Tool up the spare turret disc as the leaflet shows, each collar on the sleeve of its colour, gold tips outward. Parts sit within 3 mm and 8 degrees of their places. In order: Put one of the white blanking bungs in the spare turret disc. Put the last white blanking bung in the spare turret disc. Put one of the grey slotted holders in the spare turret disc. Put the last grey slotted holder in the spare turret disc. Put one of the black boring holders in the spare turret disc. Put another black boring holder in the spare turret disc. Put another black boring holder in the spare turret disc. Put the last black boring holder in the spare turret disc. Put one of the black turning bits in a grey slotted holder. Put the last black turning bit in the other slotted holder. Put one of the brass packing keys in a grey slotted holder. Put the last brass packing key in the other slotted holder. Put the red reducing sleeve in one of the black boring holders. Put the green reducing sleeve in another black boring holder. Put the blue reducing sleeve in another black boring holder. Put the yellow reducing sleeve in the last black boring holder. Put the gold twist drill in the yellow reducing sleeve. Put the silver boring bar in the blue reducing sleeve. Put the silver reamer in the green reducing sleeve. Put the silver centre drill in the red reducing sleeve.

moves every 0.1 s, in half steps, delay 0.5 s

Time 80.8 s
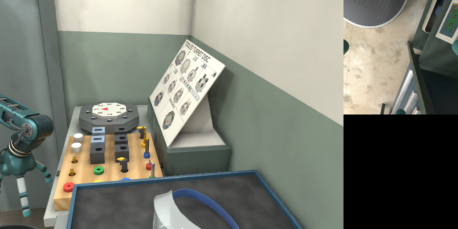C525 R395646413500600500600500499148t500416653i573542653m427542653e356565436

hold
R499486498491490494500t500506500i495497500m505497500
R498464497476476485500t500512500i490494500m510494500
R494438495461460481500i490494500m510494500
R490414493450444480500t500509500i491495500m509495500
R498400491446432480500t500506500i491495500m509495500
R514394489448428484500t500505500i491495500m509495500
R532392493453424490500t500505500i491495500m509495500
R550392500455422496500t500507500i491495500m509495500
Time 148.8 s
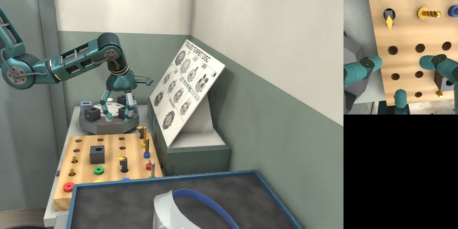C525 R461597457499600491457492410059t500462653i533519653m468519652e393559445

R475564456505544496500
R486566478502522499500
R495552494499508498500
R500532500
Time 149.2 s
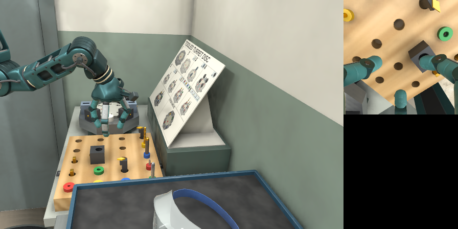C525 R454598436498600497412497452059t500462653i533519653m467519652e381564440

hold
hold
hold
Rt500504500i496498500m503498500
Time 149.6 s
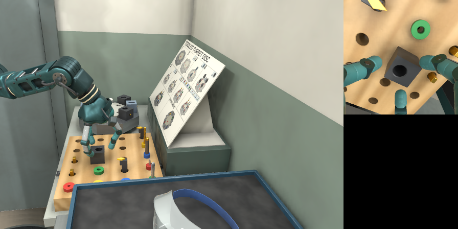C525 R449610428500600501402500480059t500462653i533519653m467519652e370566440

Rt500510500i491495500m508496500
Rt500512500i489494500m510494500
Rt500505500i496498500m504497500
Rt500507497i488493495m511494496
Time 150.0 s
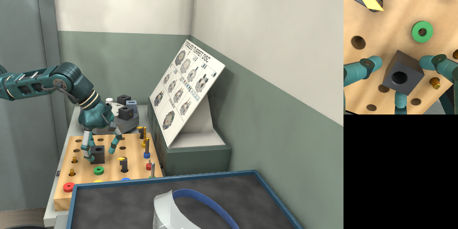C525 R449613428500600500402500480059t500462653i533519653m467519652e369566440

Rt500516492i475485486m524486487
Rt500526485i463479475m536479476
Ri463479475m536479476
Rt500522488
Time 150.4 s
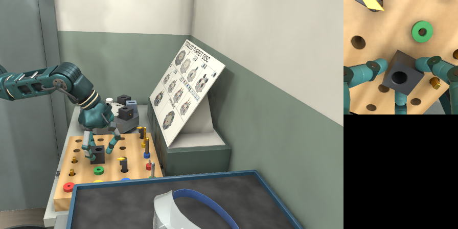C525 R449613428500600500402500480044t500472653i528516653m472516653e369566440

hold
R500492500
R500472500t500521489
R502450499
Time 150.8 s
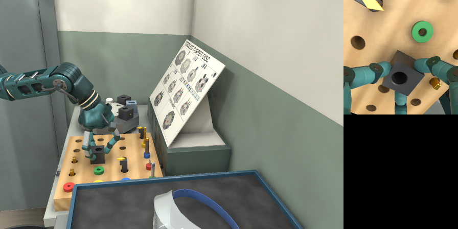C525 R449613428500600500402500480039t500477650i526515652m474515652e369566440

R502432499498498501500
R500422497491490502500
R501414492475470503500
R502418489462452509500
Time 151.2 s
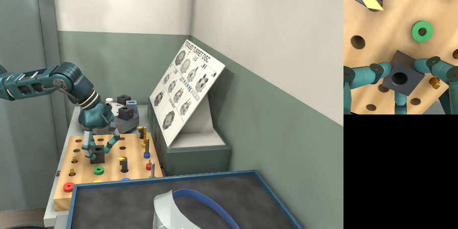C525 R449612428500600500402500480038t500477649i526515652m474515652e369566440

R504442489454438512500
R508470491452430513500i463480475m536480476
R512488496454426514500i463480475m537480476
R515496504455426516500i463480475m537480476
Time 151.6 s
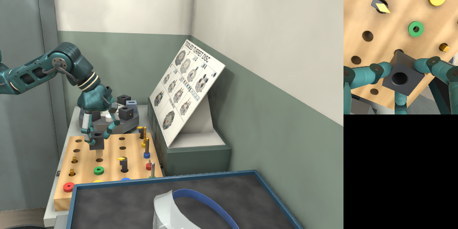C525 R449598427500600495404498474038t500477649i526515652m474515652e372565440

R518498514457426517500i463480475m537480476
R524498522461424514500i463480475m537481476
R530498530464422515500i463480475m537481476
R531500539464422515500t500520490i463481475m537481476
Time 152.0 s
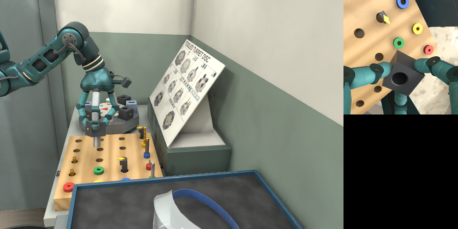C525 R451588424502592461427475437038t500477649i526515652m474515651e380564440

R536498548465422513500i463481475m537481476
R536498558467420512500i462481475m537481476
R536498568468418511500i462481475m537481476
R532498576470418510500i462481475m537481476
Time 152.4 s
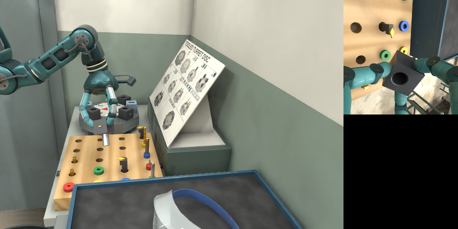C525 R456587426521577440474445420038t500477649i526515652m474515651e381564444

R529496586472418509500i462481475m537481476
R523496592472418509500i462481475m537481476
R517498597472418509500i462481475m537481476
R509498600472418509500i462481475m537481476
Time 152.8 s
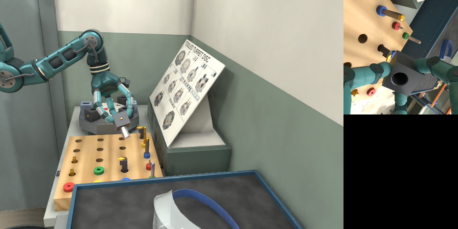C525 R464587435546567441520428434038t500477649i526515652m474515651e382563447

R500496604470418507500i462481475m537481476
R491496606470418507500i462481475m537482476
R480496604470418507500i462482475m537482476
R472496603470418507500i462482475m537482476
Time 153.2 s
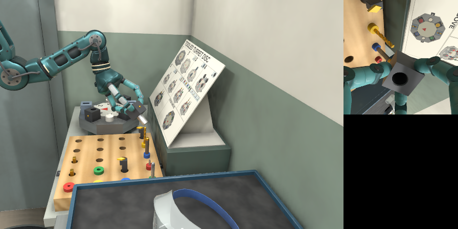C525 R472587457573560468558420482038t500477649i526515652m474515651e382563451

R462494600469418505500i462482475m537482476
R455494593468418507500i462482475m538482476
R446496585466420508500i462482475m538482476
R440494577466420508500i461482474m538482475
